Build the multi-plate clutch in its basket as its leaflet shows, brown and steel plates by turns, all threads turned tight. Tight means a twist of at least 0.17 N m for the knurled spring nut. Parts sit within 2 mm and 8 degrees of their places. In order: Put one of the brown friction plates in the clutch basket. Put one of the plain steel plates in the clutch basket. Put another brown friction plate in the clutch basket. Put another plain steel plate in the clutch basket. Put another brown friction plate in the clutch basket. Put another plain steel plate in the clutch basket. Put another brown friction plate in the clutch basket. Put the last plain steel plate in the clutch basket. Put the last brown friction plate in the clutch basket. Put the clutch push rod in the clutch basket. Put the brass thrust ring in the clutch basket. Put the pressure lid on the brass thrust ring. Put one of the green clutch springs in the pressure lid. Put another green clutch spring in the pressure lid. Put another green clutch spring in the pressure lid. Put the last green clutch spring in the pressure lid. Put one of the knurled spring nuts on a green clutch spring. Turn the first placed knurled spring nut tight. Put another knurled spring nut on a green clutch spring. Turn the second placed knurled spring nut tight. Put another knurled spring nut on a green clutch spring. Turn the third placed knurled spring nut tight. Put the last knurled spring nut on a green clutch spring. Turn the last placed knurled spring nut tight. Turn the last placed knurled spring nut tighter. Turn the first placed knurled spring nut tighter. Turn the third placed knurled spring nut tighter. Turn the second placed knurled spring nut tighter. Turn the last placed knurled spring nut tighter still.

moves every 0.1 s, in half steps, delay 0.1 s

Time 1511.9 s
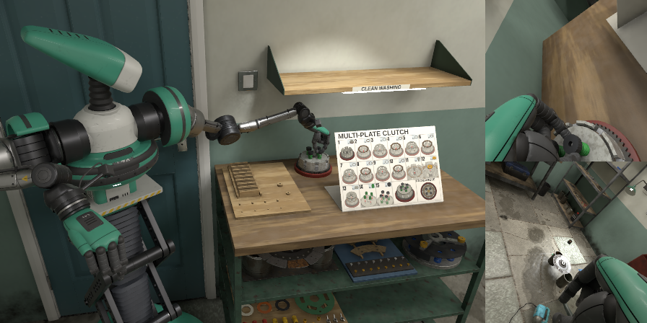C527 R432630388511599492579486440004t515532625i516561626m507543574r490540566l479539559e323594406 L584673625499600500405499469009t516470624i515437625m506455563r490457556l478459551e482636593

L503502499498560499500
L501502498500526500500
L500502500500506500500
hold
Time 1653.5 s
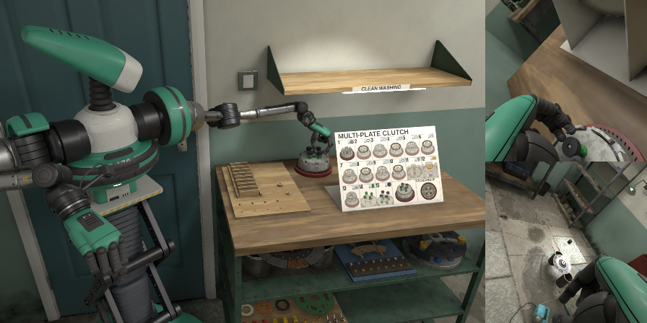C527 R433630388511599492579486440004t515532625i516561626m507543574r490540566l479539559e323594406 L584674624500600500400500507027t516474624i524432625m506433626r490460562l478461556e482624599

L500500500500492500500r500500502
L500500500500482500500r500500502l500500501
L500498500500462500500r500500502
L498498499500442500500e477498519
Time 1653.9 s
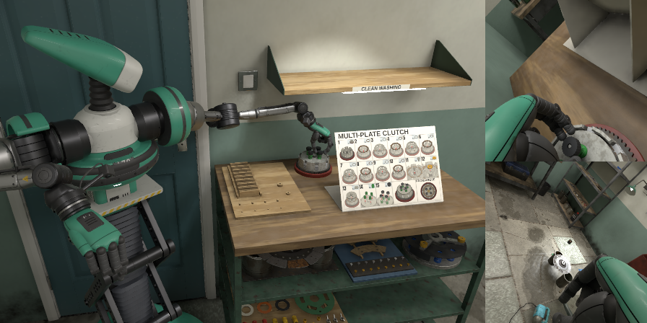C527 R433630388511599492579486440004t515532625i516561626m507543574r490540566l479539559e323594406 L584674624500600500400500500027t515474624i523432625m507432626r490460565l479461559e481625599

L498498499500432500500
L500500500500430500500
L502500501501430498500
L503498499501436498500
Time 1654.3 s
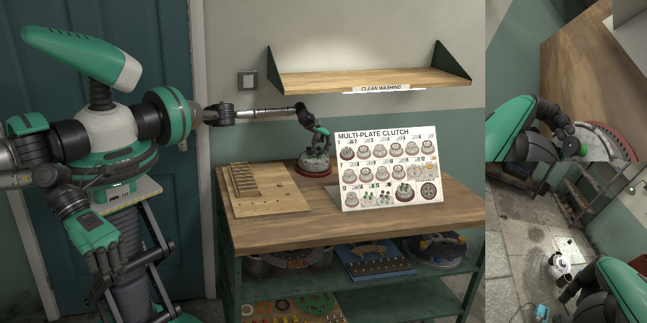C527 R432630388511599492579486440004t515532625i516561626m507543574r490540566l479539559e323594406 L584674624500600500410500457027t515474624i523432625m507432626r490460566l478461560e478624602

L501498498500460500500
L500500500500486500500
L499500502500500500500
hold
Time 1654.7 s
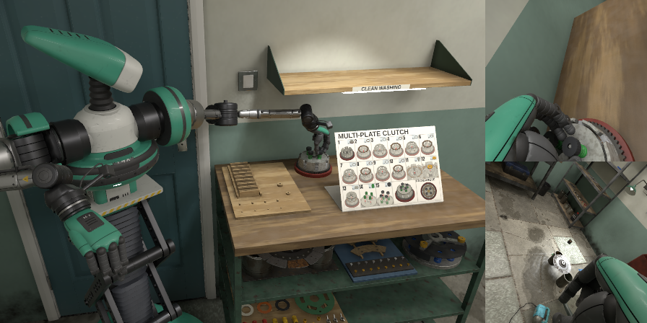C527 R433630388511599492579486440004t515532625i516561626m507543574r490540566l479539559e323594406 L584674624500600500427500432027t515474624i523432625m507432626r490460566l479461560e480623600

hold
hold
Lt500498500i500503500m500503500
Lt500496500i500505500m500506500
Li500505500
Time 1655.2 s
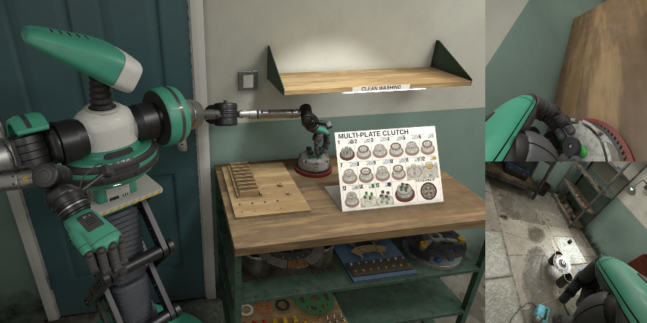C527 R433630388511599492579486440004t515532625i516561626m507543574r490540566l479539559e323594406 L584674625500600500426500433024t515473624i523434626m507434626r490460566l479461560e480623601

Lt500496500i500505500m500506500
Lt500501500i500501500m500506500
Lt500495499i500503499m500503499
Lt501485495i499508497m499506496r500499498l500499498
Lt502477492i498511496m499509494r500500497l501500497
Lt501482494i499508497m499507496r500500497l501499497
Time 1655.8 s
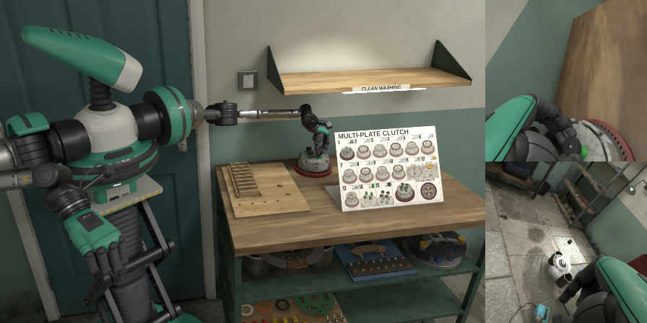C527 R433630388511599492579486440004t515532625i516561626m507543574r490540566l479539559e323594406 L584674625500600500426500433017t515470624i524438625m506439625r490460565l478461558e480623601

Li498509497m500508497r500500497l501499497
Lt502482495r500500497
Li498510497r500500497l500500498
hold
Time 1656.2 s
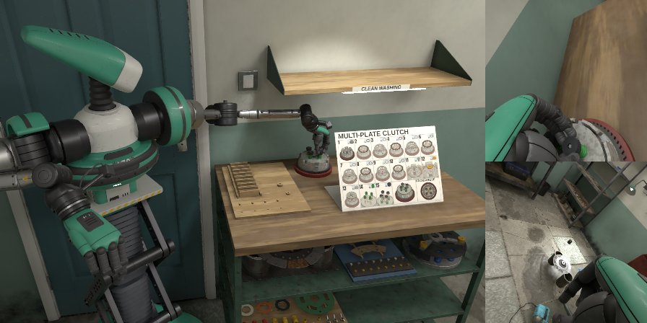C527 R433630388511599492579486440004t515532625i516561626m507543574r490540566l479539559e323594406 L584674625500600500426500433016t515470624i523438625m506439625r490460561l479460555e480623601

L500498500500502500500t502480494m499509496r500499497l500500498
L500498500500516500500t502480493i498511497l500499498
L500498500500530500500r500499498l500499498
L500498500500536500500t502479493i498511496m500509496r500499498l500499498
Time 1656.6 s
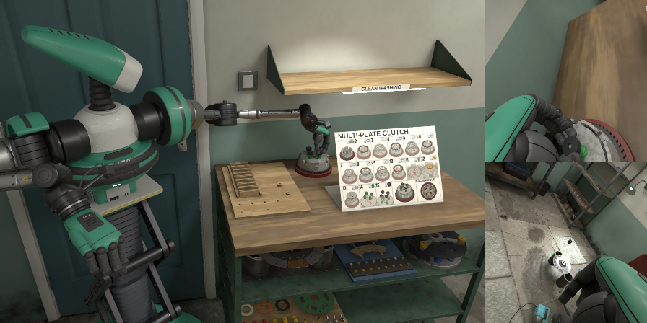C527 R433630388511599492579486440004t515532625i516561626m507543574r490540566l479539559e323594406 L584674624500600500423500436016t515470624i524438625m505440625r490459558l479459553e480623601

L501498498500538500500
L501498498500540500500t500477492i498513496m501509496r499499499e492500505
L502498497498536499500t498476491i498513496m501510496r499498499
L502498497498524499500i498514495
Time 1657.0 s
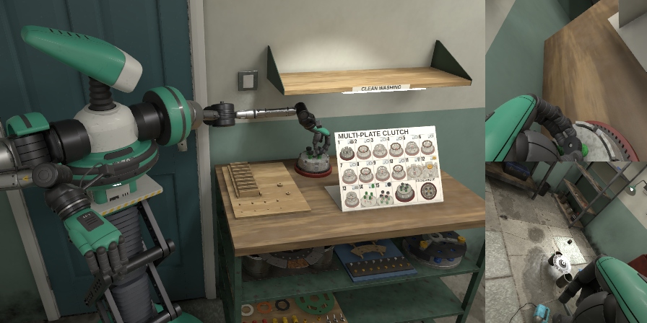C527 R433630388511599492579486440004t515532625i516561626m507543574r490540566l479539559e323594406 L584674625500600500407500462015t520469624i523438626m506441625r490458556l478458551e478624602

Lt494477491
hold
hold
L499500497500514500500t494476491i499511496m499510495
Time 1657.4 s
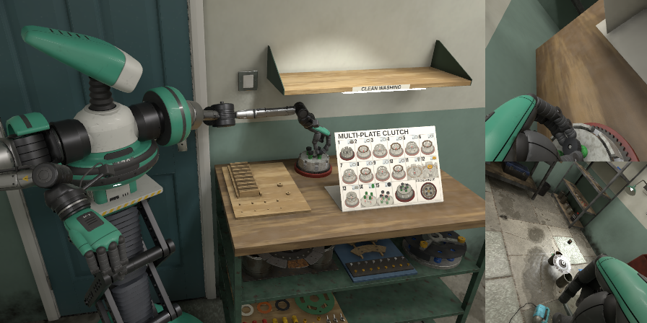C527 R433630388511599492579486440004t515532625i516561626m507543574r490540566l479539559e323594406 L585674624501600500405500469015t519470624i523440625m507440625r490457556l478458551e478624602

L499500497500528500500
L499500497500536500500
L498500499500536500500
L498498499500536500500
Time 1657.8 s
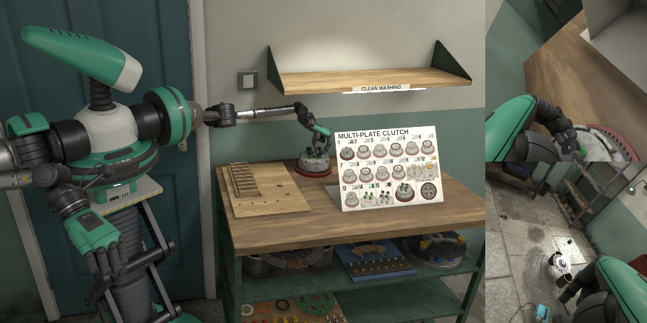C527 R432630388511599492579486440004t515532625i516561626m507543574r490540566l479539559e323594406 L585674624501600500401501484014t519469624i524440625m506440625r490457556l478458551e479625601

L497498501500534500500t493477491i498509497m500512495
L500498500500522500500
Lt490478491m501513494
hold
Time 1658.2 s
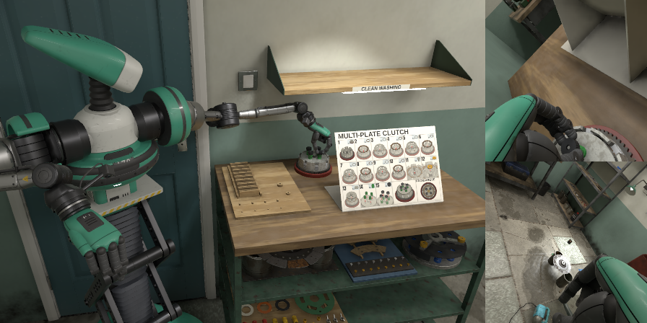C527 R433630388511599492579486440004t515532625i516561626m507543574r490540566l479539559e323594406 L584674624501600500400501506013t521468624i523441625m505439625r490457556l478458551e481624599

hold
L499500502t494488496i499504498m500506497
L498500503499502502500t500499500i499500500m499500500
Lt500501500i500499500m499499500
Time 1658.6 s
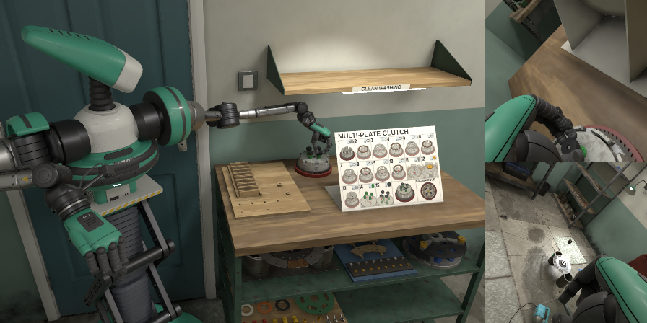C527 R433630388511599492579486440004t515532625i516561626m507543574r490540566l479539559e323594406 L584674624501600500400501506014t521468624i524440625m506439625r490457556l478458551e481624599

Lt499502500i500499500m500499500
Lt498502500i500499500m500498500
Lt498502500i500498500m500498500
Lt499503500i500497500m500496500
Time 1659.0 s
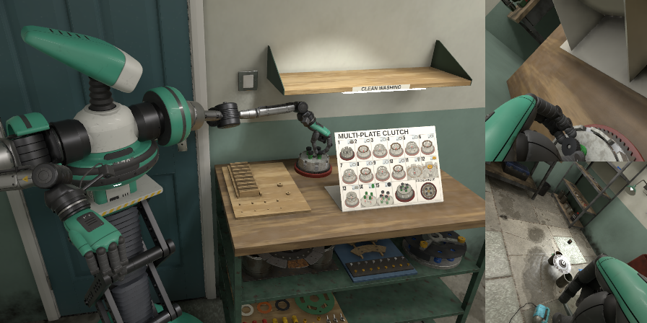C527 R433630388511599492579486440004t515532625i516561626m507543574r490540566l479539559e323594406 L584674624500600500400500506019t521471624i524438625m505436626r490457556l478458551e482624599

Li500497500m500497500
Lt500501500m500499500
hold
Li500501500
hold
Lt499501500i500499500m500498500r500501502l500501501
L500498500t496502500i500498500m501498500r500502504l500501504
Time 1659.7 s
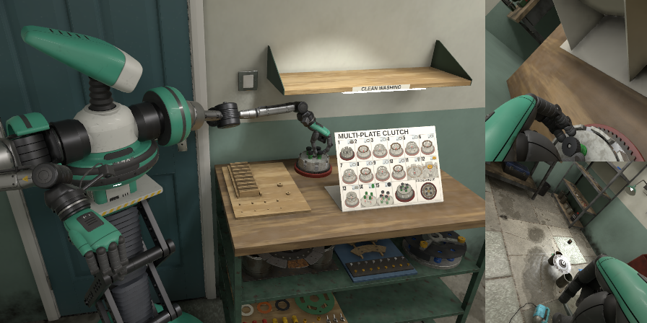C527 R433630388511599492579486440004t515532625i516561626m507543574r490540566l479539559e323594406 L584674624500600499400500506023t521473624i524435625m505434626r490457556l478458551e482624599

L500494500t494502500i500498500r501503505l500501503
L500488500r500501506l501501505
L500484500i500499500
L499480502502496501500r500499503l500500503
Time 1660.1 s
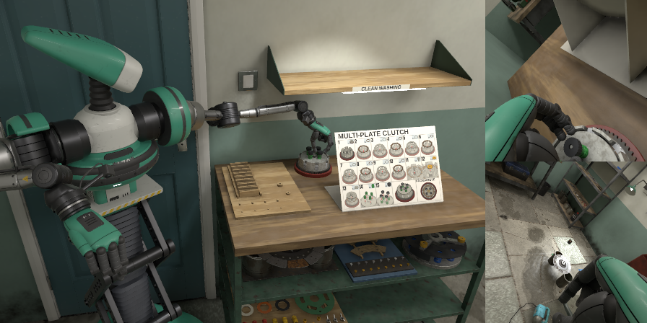C527 R433630388511599492579486440004t515532625i516561626m507543574r490540566l479539559e323594406 L584672624500600499400500506027t515474624i524433625m506432626r490459562l478460556e482623599

L499478506502484501500r500500502l500500502
L500482516500452500500r500500502
L499488525500420500500
L500494531501400498500r500501501l501500501
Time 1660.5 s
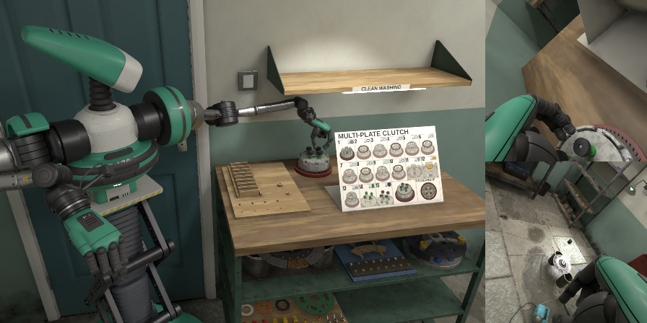C527 R433630388511599492579486440004t515532625i516561626m507543574r490540566l479539559e323594406 L584668627500600500401499483028t515475624i524432625m506432626r490459565l478460559e480623601

L501498533501394498500
L502504532501400498500
L501508526502414501500l500501500
L500512519502444501500
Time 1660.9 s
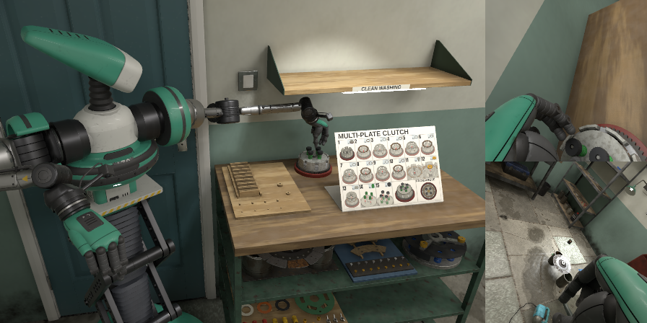C527 R433630388511599492579486440004t515532625i516561626m507543574r490540566l479539559e323594406 L584669633500600499437500423028t515475624i524432625m506432626r490460566l479460559e483620600

L498512511502474501500
L498514503
L499514502500500500500
L500512500500504500500
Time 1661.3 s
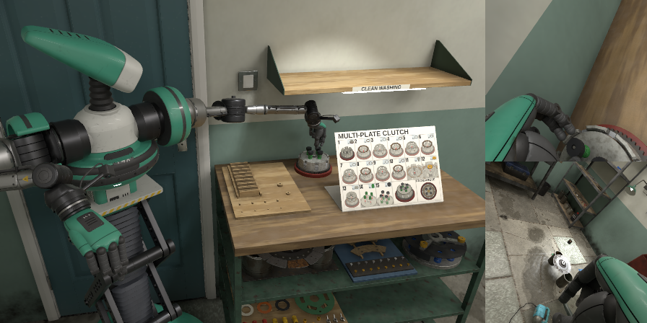C527 R433630388511599492579486440004t515532625i516561626m507543574r490540566l479539559e323594406 L584671635500600500452500412028t515475624i524432625m506432626r490460566l479461559e488617596

L500510500500504500500
L500506500
hold
hold
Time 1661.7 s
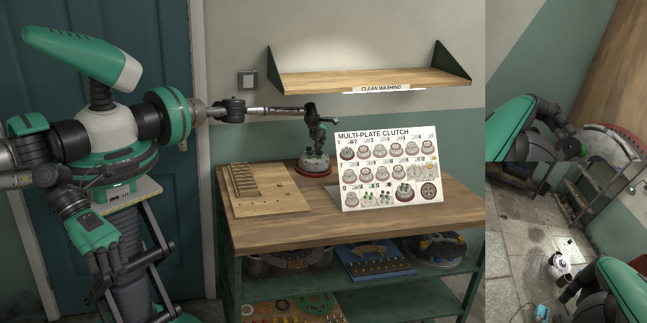C527 R433630388511599492579486440004t515532625i516561626m507543574r490540566l479539559e323594406 L584674635500600500450500413028t515475624i524432625m506432626r490460566l479461559e488617596

hold
Lt500496500i500504500m500506499
hold
Lt500496500i500504500m500505500
Lt500501500i500505500m500504500
L500500500m500504500
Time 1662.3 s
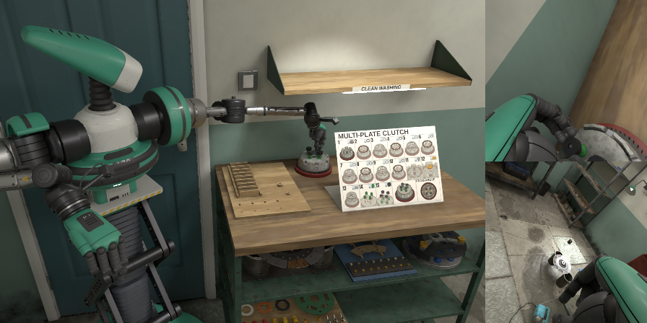C527 R433630388511599492579486440004t515532625i516561626m507543574r490540566l479539559e323594406 L584674635500600500450500413020t515472624i524436625m506437625r490460566l479461559e488617596

Lt501498500i499500500m500501500
Lt502485497i499505498m500505498r500499499l500499499
Lt503473491i498511495m499511494r500500497l501500498
Lt504467486i498516494m499515492l501499497
Lt504472489i498514495m499514494r500500497
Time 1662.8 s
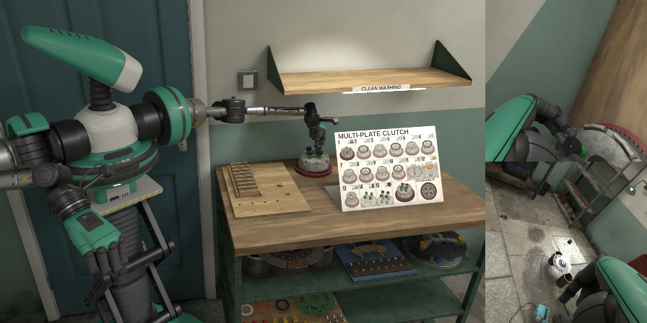C527 R433630388511599492579486440004t515532625i516561626m507543574r490540566l479539559e323594406 L584674635500600500450500413017t515471624i524438625m506439625r490460565l478461559e488617596

Lt503478492i498512496m500511495r500500497l501500498
Lt504475491i497513496m500512495r500500497l500500498
Lt504478492i497512496m500511495r500500497l500500498
Lr500500497l500500498
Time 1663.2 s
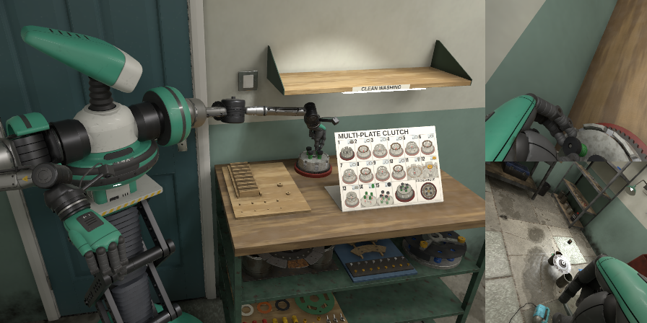C527 R433630388511599492579486440004t515532625i516561626m507543574r490540566l479539559e323594406 L584674635500600500450500413015t514470624i524439625m506440625r490460561l479460555e488617596

Lr500499497l500499498
L501500498500508500500t504474490i498514495m500512494l500499498
L501500498500522500500t505471488i498515494m500514493
L501500498500532500500t504473489i498514495m500513494r500499499l500499499
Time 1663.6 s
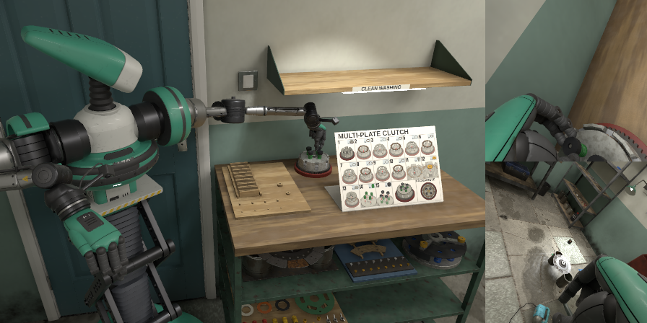C527 R433630388511599492579486440004t515532625i516561626m507543574r490540566l479539559e323594406 L584674635500600500448500414015t514470624i523439625m506440625r490459558l479459552e488618596

L501500498500536500500t504471488i498515494l500499499
L501498498498538499500t502475491i498514495m499511495r499499499
L504498498498538499500t501472489i497516494m499512494r499499499
L505498496500538500500t500469487i497519493m499513494r500498499
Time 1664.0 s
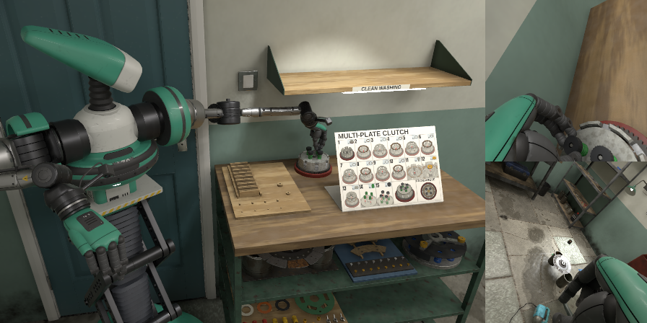C527 R432630388511599492579486440004t515532625i516561626m507543574r490540566l479539559e323594406 L584674635500600500429500429015t518469624i524438625m506441625r490458557l478458551e483621599

L503498495500538500500
L503498495498538499500t498469486
L503498495498538499500
L503498495498538499500t496470487
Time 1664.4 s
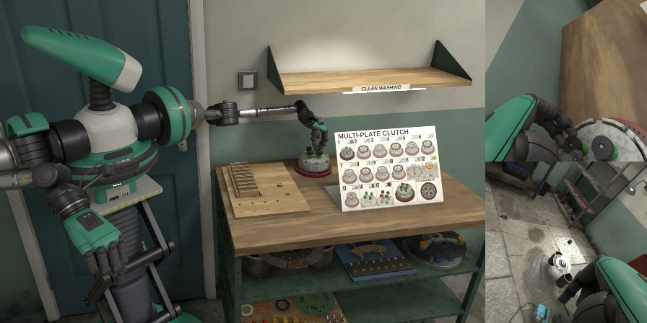C527 R432630388511599492579486440004t515532625i516561626m507543574r490540566l479539559e323594406 L584674635500600500413500450013t520468624i525438625m504443624r490457556l478458551e481623600

L503498495500540500500
L503498495500532500500t493471487
hold
hold
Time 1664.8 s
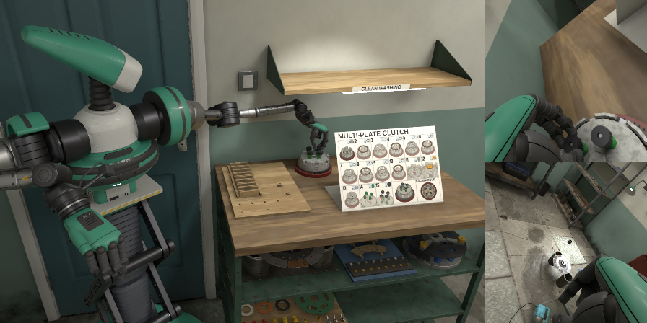C527 R432629388511599492579486440004t515532625i516561626m507543574r490540566l479539559e323594406 L584674636500600501404500473013t521468624i525438626m504443624r490457556l478458551e482623599

L502498492498502499500
Lt492471487
hold
L503498495t495485495i498510497m501505497
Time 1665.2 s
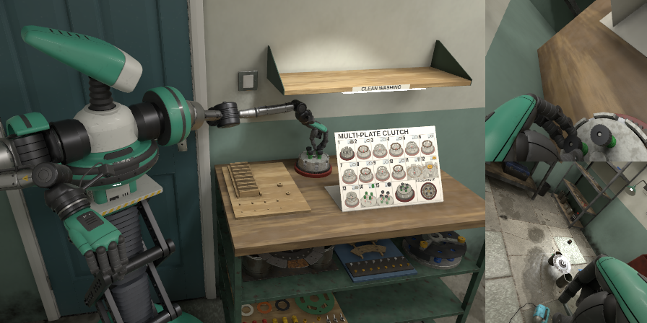C527 R432629388511599492579486440004t515532625i516561626m507543574r490540566l479539559e323594406 L584674636500600501403501475013t520468624i525438626m504443624r490457556l478458551e482623599

Lt501500500i500501500m500501500
Lt501501500i500499500m500499500
Lt500501500i500498500m500498500
L500500496t500501500i500498500m500497500
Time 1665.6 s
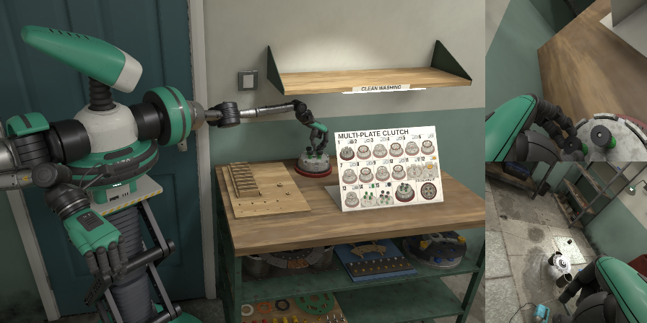C527 R432630388511599492579486440004t515532625i516561626m507543574r490540566l479539559e323594406 L584674635500600501403501475016t521470624i525437626m504442625r490457556l478458551e482623599

Lt500502500i500497500m500497500
Lt498504500i500496500m501492500r500502504l500501503
Lt496503500i499497500m501491500
L500500500t496502500m502493500r500502507l501502506
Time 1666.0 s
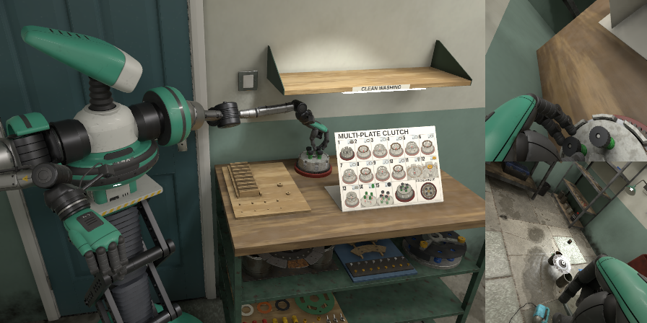C527 R432630388511599492579486440004t515532625i516561626m507543574r490540566l479539559e323594406 L584674635501600500403501476023t520473624i525433626m504437625r490457557l478459552e482623599

Lt497500500m502498500l500501503
Lt498500500m501501500r500500503l500500503
Lr500500502l500500502
Lr500500502
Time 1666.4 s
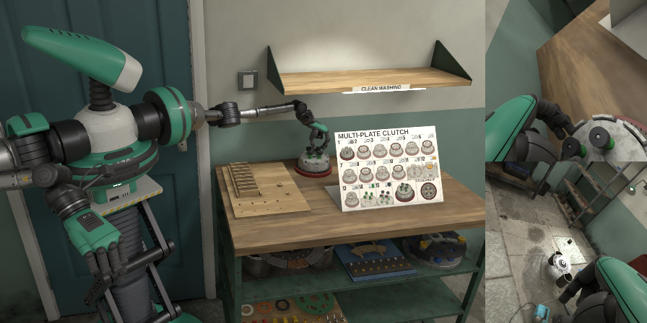C527 R433630388511599492579486440004t515532625i516561626m507543574r490540566l479539559e323594406 L584674635500600500403500476028t516474624i524432626m506431625r490459563l478460557e482623599

L500494500
L500486500r500500501l501500501
L498480499500496500500
L496476500500492500500
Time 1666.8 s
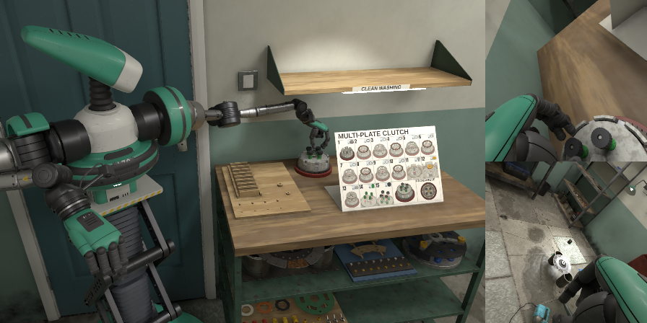C527 R433630388511599492579486440004t515532625i516561626m507543574r490540566l479539559e323594406 L584672635500600500403501475028t515474624i524432626m506432625r490459565l479460559e482623599

L491478499500472500500e480494518
L484484500500444500500
L479490499500424500500
L477496500500418500500
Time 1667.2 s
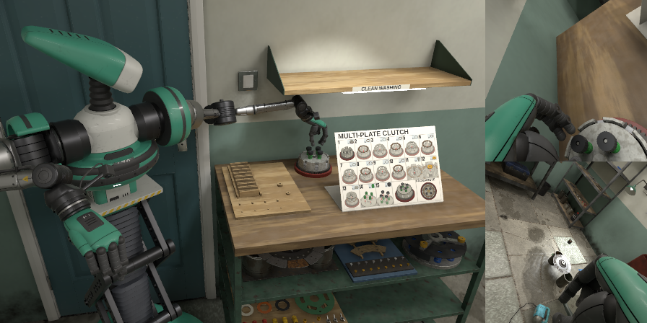C527 R433630388511599492579486440004t515532625i516561626m507543574r490540566l479539559e323595406 L582668635500600500414500450028t515474624i524432626m506432625r490459566l479460559e478622602

L478498498500416500500
L479500499500416500500
L479500499500416500500
L478506498500416500500e545470471
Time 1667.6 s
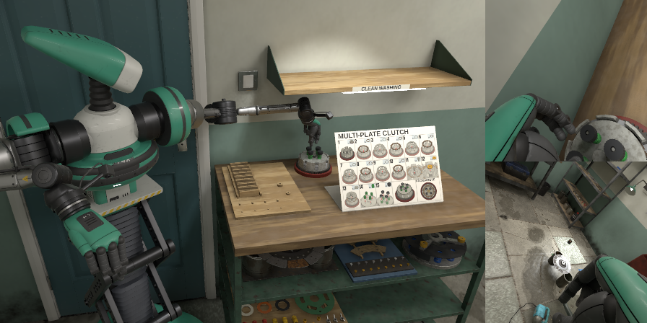C527 R433630388511599492579486440004t515532625i516561626m507543574r490540566l479539559e323594406 L577668635500600500451500413028t515474624i524432626m506432625r490459566l479460559e480621602

L479510499500432500500
L488512500502460501500
L495516501499482502500
L497516501499496502500
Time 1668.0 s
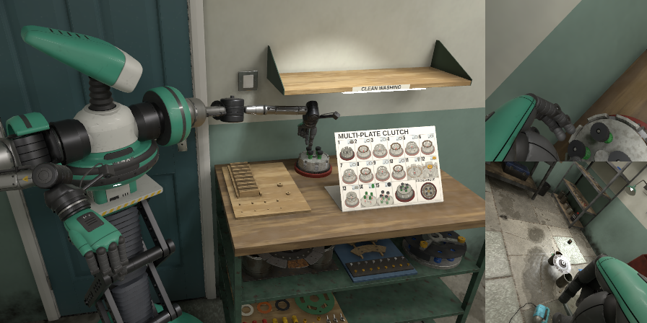C527 R433630388511599492579486440004t515532625i516561626m507543574r490540566l479539559e323594406 L574671635500600501496501400028t515474624i524432626m506432625r490459566l479460559e487617597

L497514501500502500500
L500510500500504500500
L500506500500504500500
hold
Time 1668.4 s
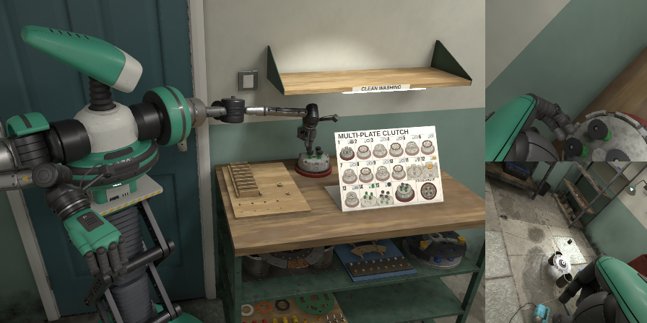C527 R433630388511599492579486440004t515532625i516561626m507543574r490540566l479539559e323594406 L573673635500600500496500400028t515474624i524432626m506432625r490459566l479460559e487617596

L500502500
hold
hold
Lt500496500i500507499m500504500
hold
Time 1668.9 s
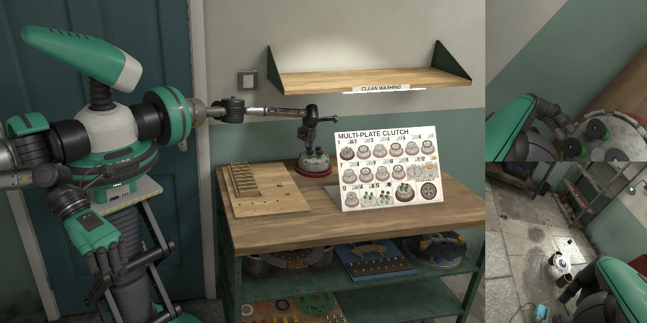C527 R433630388511599492579486440004t515532625i516561626m507543574r490540566l479539559e323594406 L574674635500600500495500400028t515474624i524432626m506432625r490459566l479460559e487617596

Lt500496500m500504500
Lt500501500i500504500m500504500
Li500499500m500504500
Lm500504501
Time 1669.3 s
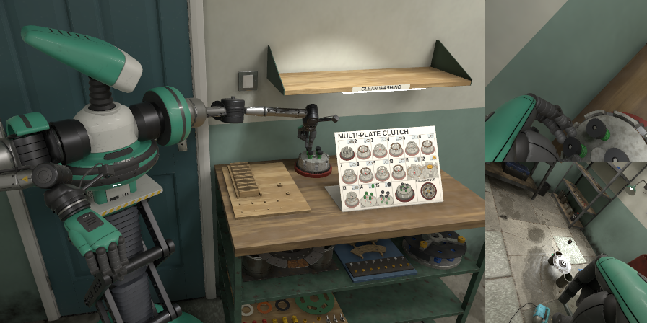C527 R433630388511599492579486440004t515532625i516561626m507543574r490540566l479539559e323594406 L574674635500600500495500400020t515472625i524437625m506437625r490459566l479460559e487617596

Lm500504500
Lt500493499i499503500m500501499
Lt501485496i499508498m500505497r500500498l500500498
Lt501484496i499508498m500506497r500500497
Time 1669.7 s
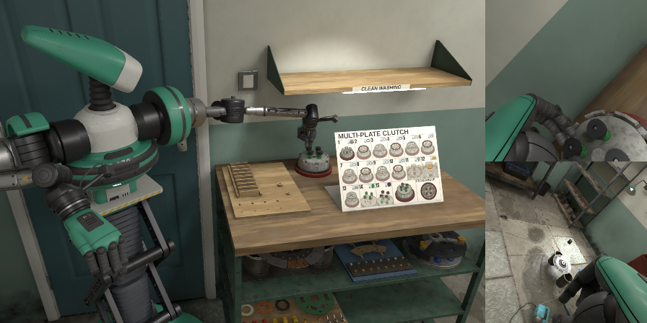C527 R433630388511599492579486440004t515532625i516561626m507543574r490540566l479539559e323594406 L573674635500600500495500400020t515473624i524437625m506440626r490459566l479460559e487617596

Lt502484495i499508497m500507496l500500497
Lt502481494i498509497m500509496r500500497
Lt502478492i498511496m499510495l501499498
Lr500500497l501499498
Lm499509496l500499498
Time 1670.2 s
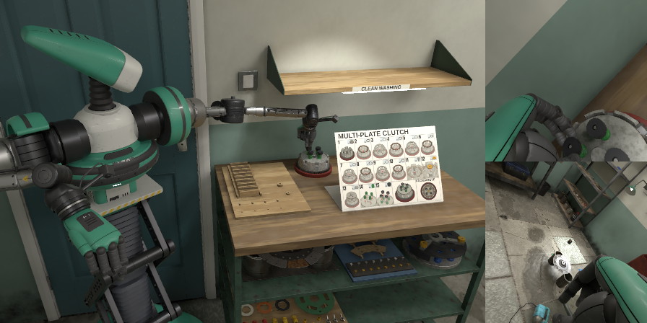C527 R433630388511599492579486440004t515532625i516561626m507543574r490540566l479539559e323594406 L573674635500600500495500400016t515470624i524439625m506440624r491459561l479460555e487617596

L500498500500506500500t503479493r499500497l500500498
L500498500500518500500
L500498500500528500500r500499498l500500498
L500498500500532500500
